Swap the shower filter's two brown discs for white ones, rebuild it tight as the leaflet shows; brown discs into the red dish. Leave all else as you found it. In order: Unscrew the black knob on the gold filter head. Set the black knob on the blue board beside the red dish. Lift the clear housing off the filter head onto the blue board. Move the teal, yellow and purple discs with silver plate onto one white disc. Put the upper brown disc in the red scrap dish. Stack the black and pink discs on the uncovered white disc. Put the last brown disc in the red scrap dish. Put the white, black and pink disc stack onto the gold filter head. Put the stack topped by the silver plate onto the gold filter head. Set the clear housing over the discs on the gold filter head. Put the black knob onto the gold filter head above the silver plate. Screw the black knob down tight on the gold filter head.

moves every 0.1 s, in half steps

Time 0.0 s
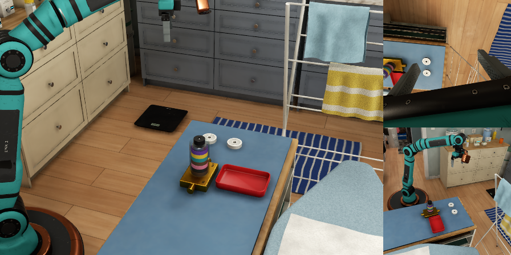C532 R477650646500600500503500600110

R497498497
R496498491501502498500
R493496479
R486492455500506494500
R479490426499512489500
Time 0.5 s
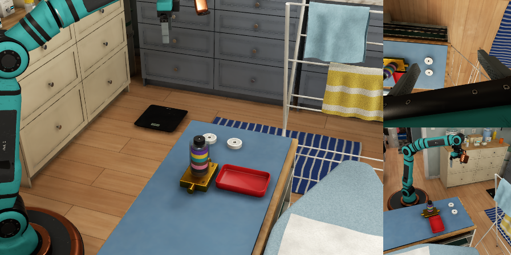C532 R476650641502600500505500600110

R474488399500516485500
R470488382498518483500
R470490376497520482500
R468488375497520482500
R469488373497520482500
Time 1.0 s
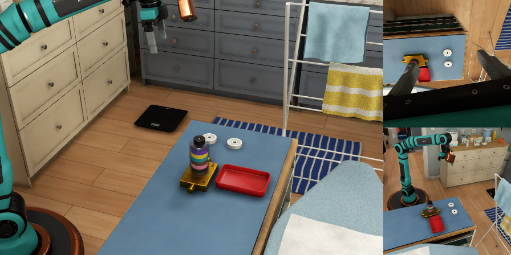C532 R470648615515599498520499598110

R467488373494520484500
R467488371494520484500
R467488373492520483500
R467488373492520483500
R467488373492520483500
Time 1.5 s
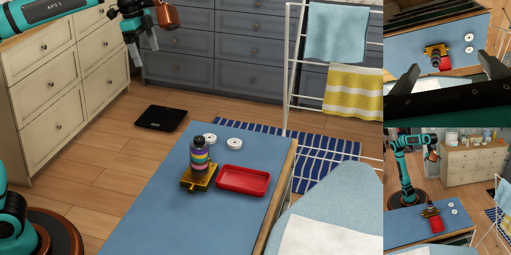C532 R464646589525597492534499594110

R469486371492520483500
R467486371492520483500
R467488371490520485500
R467488373490520485500
R467488377490520485500
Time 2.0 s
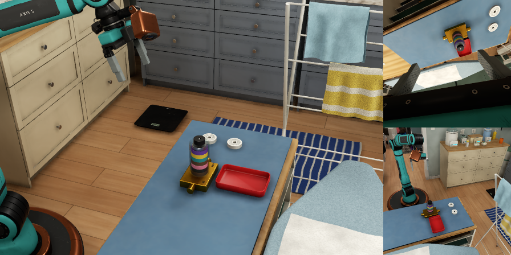C532 R458644560535592482547499588110

R470488384489518487500
R474490406491516489500
R481492433492510492500
R490494462495506495500
hold
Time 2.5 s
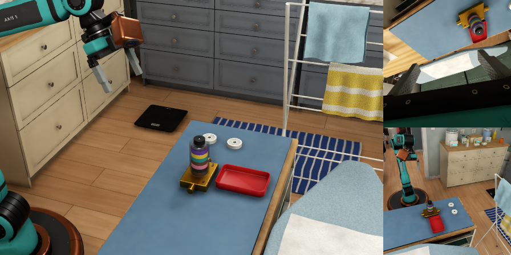C532 R453643540540588474556499583110

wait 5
R496496501
hold
hold
hold
R498498499500502500500
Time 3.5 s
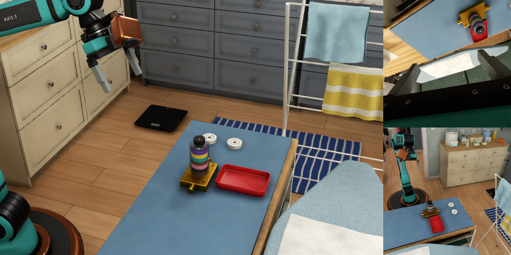C532 R453642540540588473557499582110

R504502499501508502500
R514510502503518505500
R532522505506536508500
R548534507509552511500
R560546508515568512500
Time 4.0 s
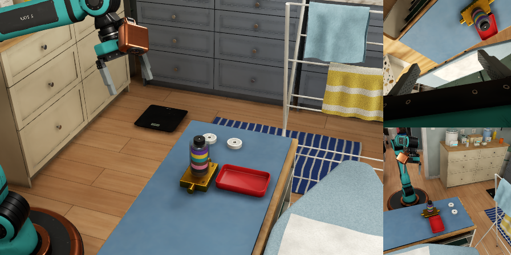C532 R459647541528591469575500566110

R568552510519576514500
R571554513522580512500
R574552516522580510500
R576554519523582506500
R578554519524582503460
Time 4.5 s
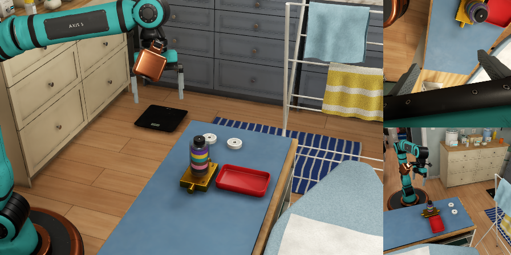C532 R476659545503597476600499509110

R580554518523582498460
R580552518524582496460
R582558518522582494463
R580566518523578492500
R570574515519566491500
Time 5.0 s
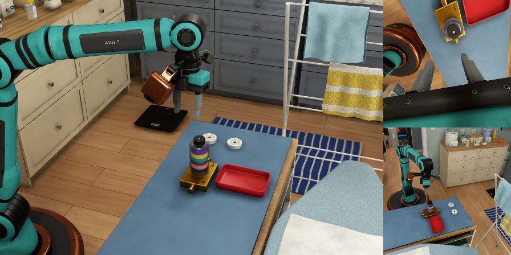C532 R495673549497600495585500448052

R553576512513552491500
R531564508508532494500
R513548504503516497500
R504524501
hold
